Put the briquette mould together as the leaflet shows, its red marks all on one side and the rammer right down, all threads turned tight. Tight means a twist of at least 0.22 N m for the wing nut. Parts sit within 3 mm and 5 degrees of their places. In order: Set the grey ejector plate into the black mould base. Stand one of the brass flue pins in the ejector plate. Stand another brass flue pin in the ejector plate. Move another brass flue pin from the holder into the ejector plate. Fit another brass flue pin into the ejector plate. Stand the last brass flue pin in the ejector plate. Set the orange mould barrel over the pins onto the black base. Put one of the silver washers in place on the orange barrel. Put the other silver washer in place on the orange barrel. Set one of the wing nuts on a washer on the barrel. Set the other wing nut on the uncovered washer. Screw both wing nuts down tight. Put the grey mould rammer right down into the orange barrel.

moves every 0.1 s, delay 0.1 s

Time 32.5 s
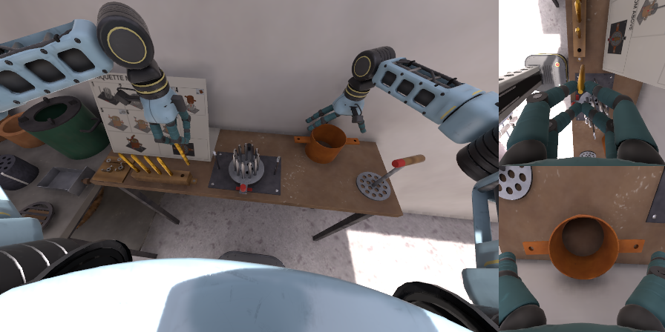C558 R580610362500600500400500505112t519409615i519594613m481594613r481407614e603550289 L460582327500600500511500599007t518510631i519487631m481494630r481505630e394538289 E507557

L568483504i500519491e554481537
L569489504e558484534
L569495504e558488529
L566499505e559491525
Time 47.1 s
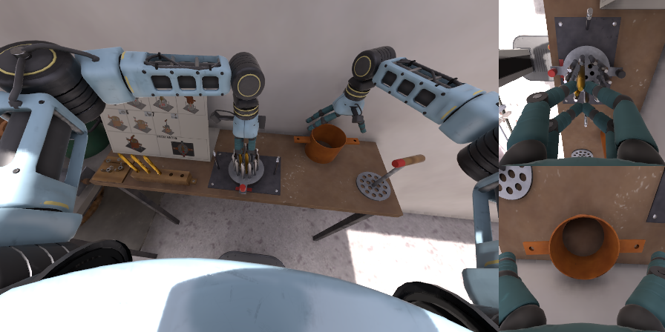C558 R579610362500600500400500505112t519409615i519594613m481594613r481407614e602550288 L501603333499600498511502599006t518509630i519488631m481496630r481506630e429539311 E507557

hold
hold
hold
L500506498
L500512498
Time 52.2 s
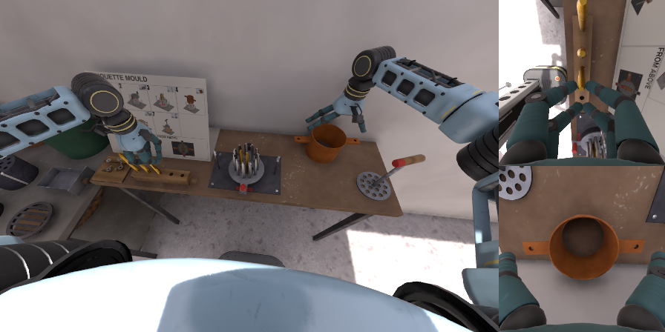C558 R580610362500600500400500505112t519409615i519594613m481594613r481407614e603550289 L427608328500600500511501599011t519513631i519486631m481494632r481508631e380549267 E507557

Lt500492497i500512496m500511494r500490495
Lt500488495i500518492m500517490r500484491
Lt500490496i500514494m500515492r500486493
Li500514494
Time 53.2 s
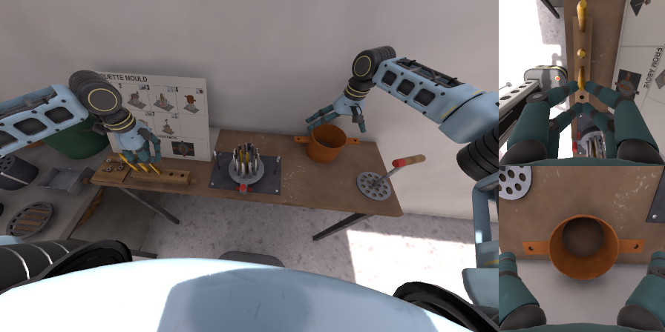C558 R580610362500600500400500505112t519409615i519594613m481594613r481407614e603550289 L427606328500600499511501599006t519510630i519488630m481496631r481506630e380549267 E507557

L518441502500495500500
L529443504500492500500e512477526
L540449507500488500500
L550455509500484500500
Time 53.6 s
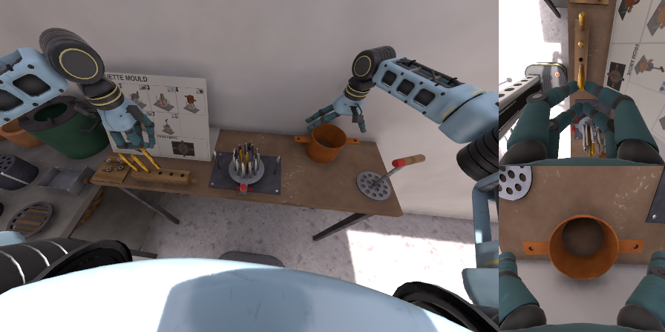C558 R580610362500600500400500505112t519409615i519594613m481594613r481407614e603550289 L431589329500600500507500600006t519510630i519489630m481496630r481507630e382545271 E507557

L558460510500481500500
L563464510500479500500
L565469510500477500500
L565475510500476499500e545472540
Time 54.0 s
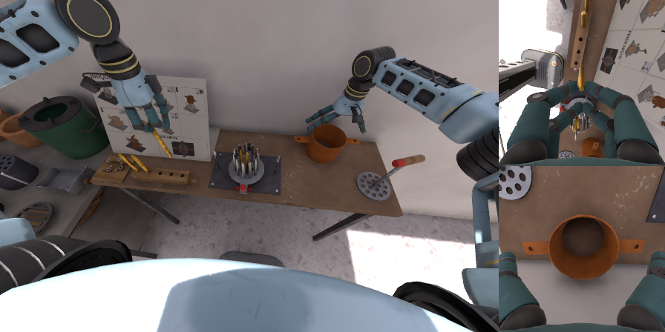C558 R580610362500600500400500505112t519409615i519594613m481594613r481407614e603550289 L447575332500600500488500599006t519510630i519489630m481496630r481507630e390536284 E507557

L564483510500474499500e546475535
L562490511500474499500e547478531
L560495510500473499500
L558498510501473499500
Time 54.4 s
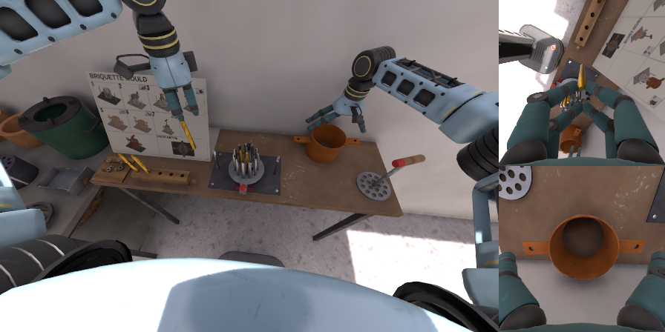C558 R579610362500600500400500505112t519409615i519594613m481594613r481407614e602550288 L468569336499600500461500592006t519510630i519489630m481496630r481507630e404527296 E507557

L556500510501473500500
L554501510501474500500
L550502509501476499500e546492516
L544502508501478499500
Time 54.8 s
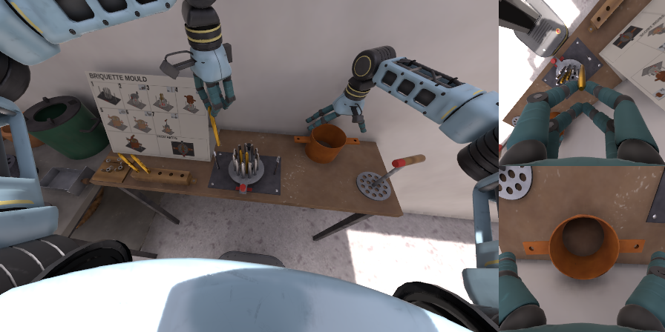C558 R579610362500600500400500505112t519409615i519594613m481594613r481407614e602550288 L486568339499600500436500577006t519510630i519489630m481496630r481507630e419523303 E507557

L535503506501482499500
L524506504500487499500
L514514502
L506524501
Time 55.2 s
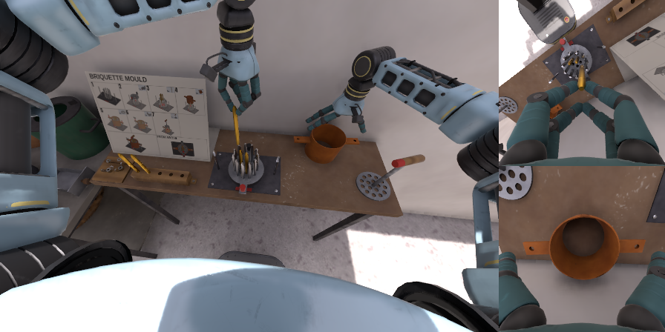C558 R579610362500600500400500505112t519409615i519594613m481594613r481407614e602550288 L498570342499600500422500562006t519510630i519489630m481496630r481507630e430522307 E507557

L502535500
L500543499e497515505
L499547499
L499549499
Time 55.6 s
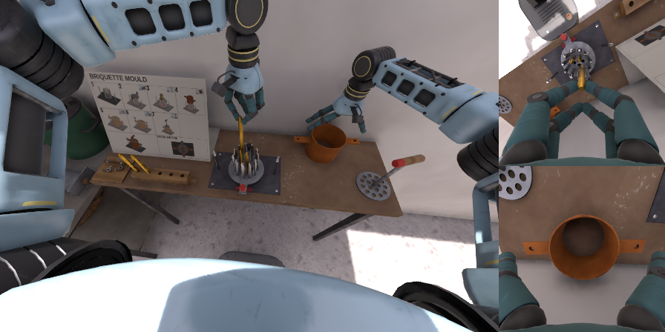C558 R579610362500600500400500505112t519409615i519594613m481594613r481407614e602550288 L500579342500600500420500560006t519510630i519489630m481496630r481507630e431526308 E507557

L499544499
L499536498
L499525498
L499514499501499500500
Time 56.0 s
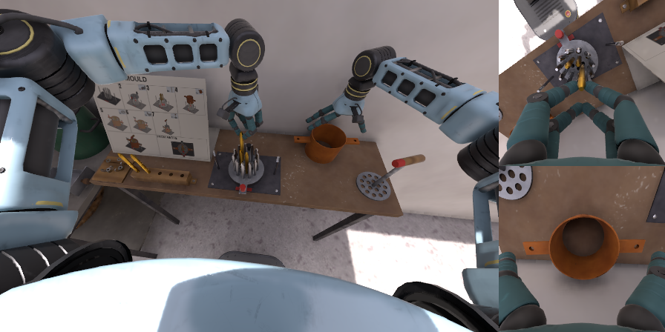C558 R579610362500600500400500505112t519409615i519594613m481594613r481407614e602550288 L500594342500600499420500560006t519510630i519489630m481496630r481507630e431531310 E507557

L499507499
hold
hold
hold
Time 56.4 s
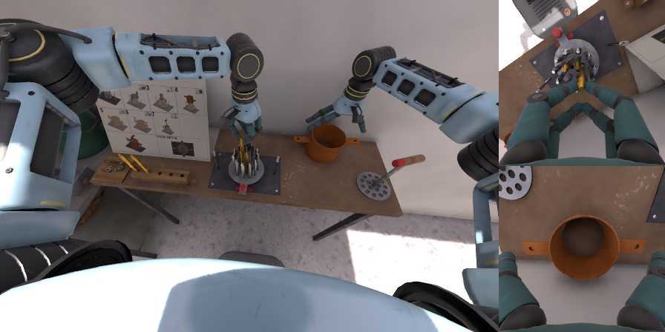C558 R579610362500600500400500505112t519409615i519594613m481594613r481407614e602550288 L500598342500600500419500559006t519510630i519489630m481496630r481507630e431533311 E507557

hold
hold
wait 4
L498499498
hold
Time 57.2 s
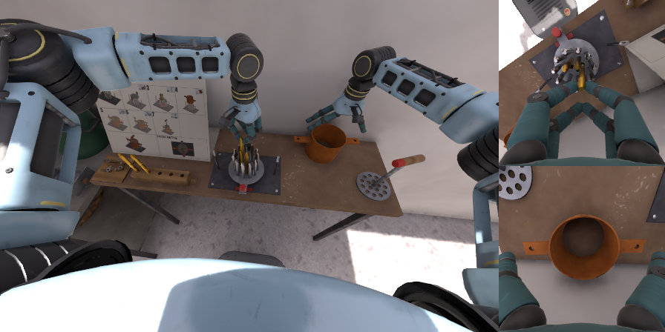C558 R579610362500600500400500505112t519409615i519594613m481594613r481407614e602550288 L500598342500600500419500559006t519510630i519489630m481496630r481507630e431533311 E507557

hold
L499499499
hold
hold
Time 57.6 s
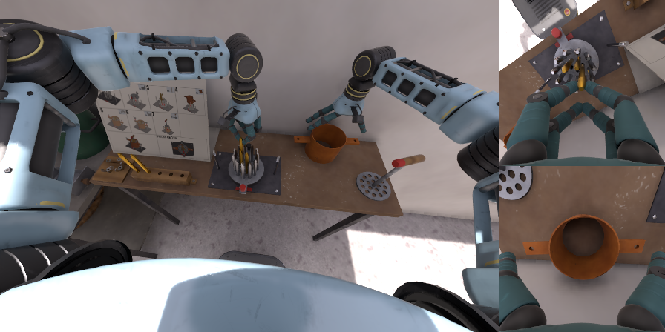C558 R579610362500600500400500505112t519409615i519594613m481594613r481407614e602550288 L500598342500600500419500559006t519510630i519489630m481496630r481507630e430533311 E507557

L500503499
L499506499
L499510500
L499510500e502503501
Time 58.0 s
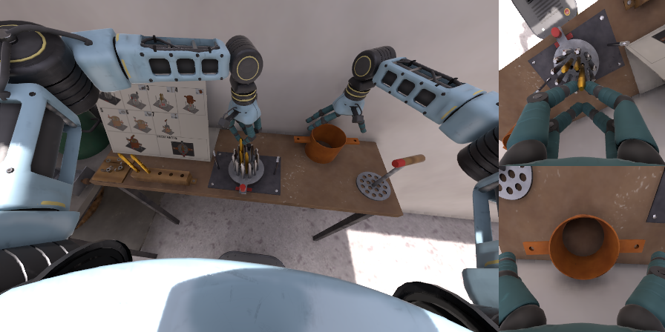C558 R579610362500600500400500505112t519409615i519594613m481594613r481407614e602550288 L500599342500600500419500559006t519510630i519489630m481496630r481507630e430533311 E507557

L499510500e503502501
L499508499
L500507499
L500506499
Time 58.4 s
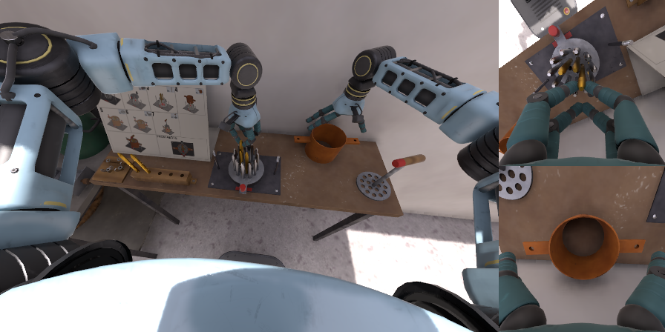C558 R579610362500600500400500505112t519409615i519594613m481594613r481407614e602550288 L500602343500600500419500559006t519510630i519489630m481496630r481507630e431534311 E507557

hold
hold
hold
hold
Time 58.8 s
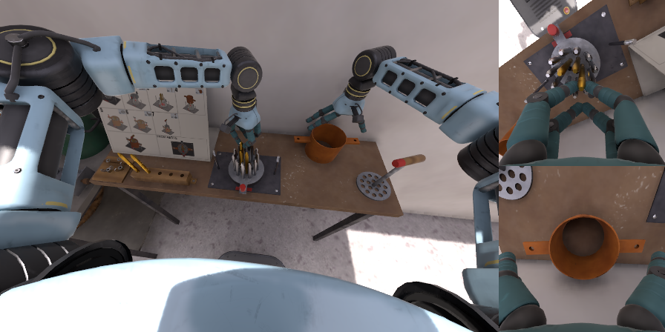C558 R579610362500600500400500505112t519409615i519594613m481594613r481407614e602550288 L500603343500600500419500559006t519510630i519489630m481496630r481507630e431535311 E507557

L499506498
L499512498
L499514499
L499512499t500493497i500513495m500512494r500488494
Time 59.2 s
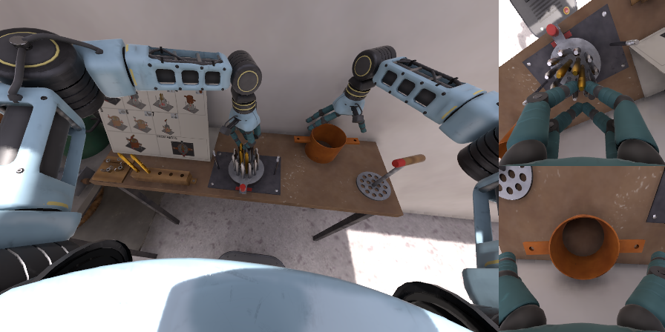C558 R579610362500600500400500505112t519409615i519594613m481594613r481407614e602550288 L500606343500600500419500559006t519510630i519489630m481496630r481507630e431536312 E507557

Lt500497499i500504498m500504498r500496498
Lt500501500i500499500m500499500r500501500
Lt500503500i500497500m500497500r500503500
L500497499t500505500i500495500m500495500r500505500
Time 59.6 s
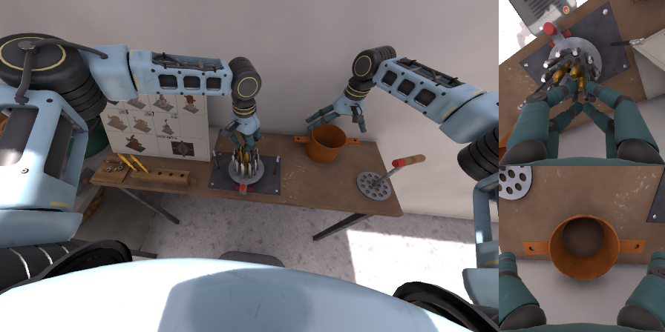C558 R579610362500600500400500505112t519409615i519594613m481594613r481407614e602550288 L500608343500600500419500559009t519511630i519487631m481494631r481508631e431537312 E507557

L499482499t500506500i500494500m500490500r500507500
L495467498500502500500t500507500i500494500m500489500r500508500
L474464494500511500500t500504500i500498500m500491500r500507500e475485490
L450472489500521500500i500499500r500505500e455489483
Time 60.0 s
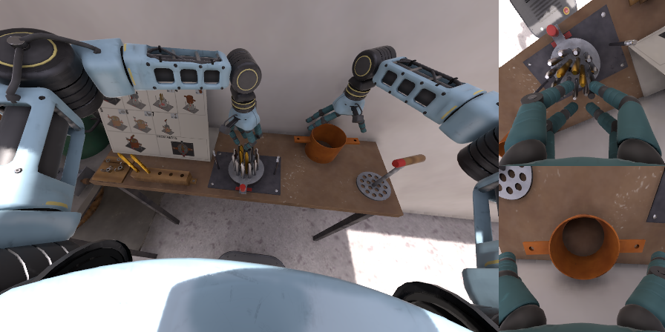C558 R579610362500600500400500505112t519409615i519594613m481594613r481407614e602550288 L499602342500600500420500560022t519518630i519481631m481485631r481515631e430535311 E507557

L428485485500529500500m500497500e436497474
L416496482499533500500e428506466
L411503481499536500500e427513458
L410507480499537501500e430518451
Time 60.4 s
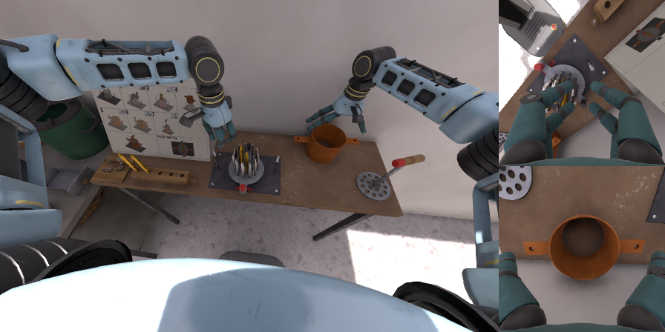C558 R579610362500600500400500505112t519409615i519594613m481594613r481407614e602550288 L478598339501600501441500581023t519519630i519481631m481481631r481519631e413533304 E507557

L410510480500537501500e436522445
L410511480500537501500e443525440
L410511480500537501500e451526436
L412512480499536501500
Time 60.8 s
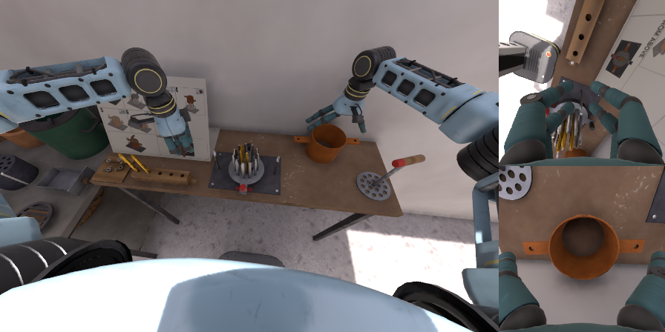C558 R580610362500600500400500505112t519409615i519594613m481594613r481407614e602550288 L450600333501600501478499597023t519519630i519481631m481481631r481519631e392539287 E507557

L420514484499529502500
L431516490500521502500
L446517495500512502500
L459516499
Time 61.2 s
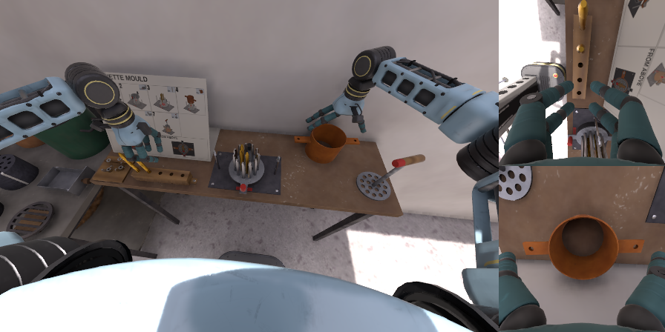C558 R580610362500600500400500505112t519409615i519594613m481594613r481407614e603550289 L426605329501600500508499600023t519519630i519481631m481481631r481519631e381548268 E507557

L473512500
hold
L494502499
L498500499
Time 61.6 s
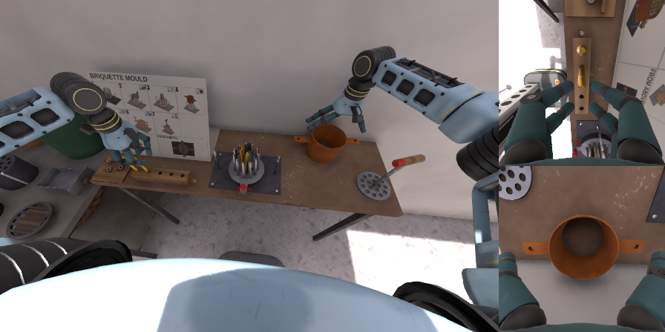C558 R580610362500600500400500505112t519409615i519594613m481594613r481407614e603550289 L417608329500600500511500599023t519519630i519481631m481481631r481519631e379550262 E507557

hold
L500500499500500500500
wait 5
L501499499
L502499499
hold
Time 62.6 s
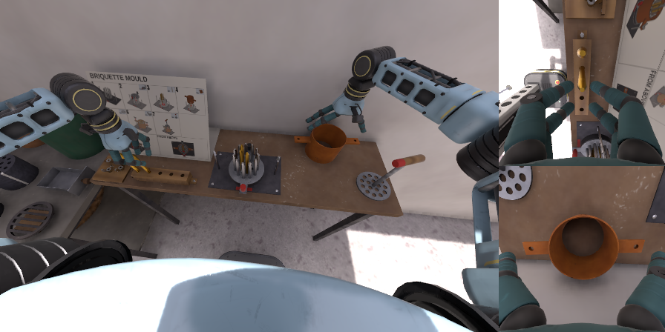C558 R580610362500600500400500505112t519409615i519594613m481594613r481407614e603550289 L416609329500600500511500599023t519519630i519481631m481481631r481519631e379551262 E507557

hold
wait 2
L499498499i500502499m500502499r500498499
Lt500496499i500507498m500508498r500492498
Lt500497500i500504500m500504500r500496500
